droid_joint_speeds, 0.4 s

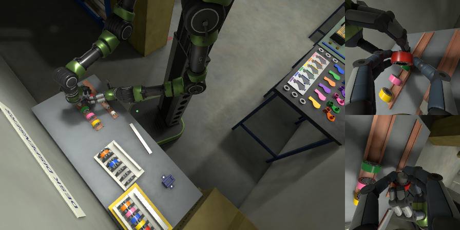R joints -31 27 59 6 -79 160, 502 24 963, -36 -38 -85, -52 -68 52, 17, tips 0 -19 146, 12 11 145, -12 19 147. L joints -19 -18 92 45 -39 4, 478 37 953, 91 -27 -31, -41 -65 -64, 40, tips 0 29 145, 12 -28 146, -12 -29 146. Torso joints 828. Base. Camera 437 651 1916, -32 -34 -89, -90 40 17

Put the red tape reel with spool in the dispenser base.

[0.05, 0.03, -0.04, 0.01, 0.01, -0.05, 0.77, 0.000, -0.008, 0.000, 0.000, 0.017, 0.005, 0.000, 0.007, 0.000, -0.02, 0.01, 0.06, -0.20, -0.11, 0.20, 0.80, 0.000, 0.000, 0.000, 0.000, 0.000, 0.000, 0.000, 0.000, 0.000, 0.000, 0.000, 0.000, 0.000]
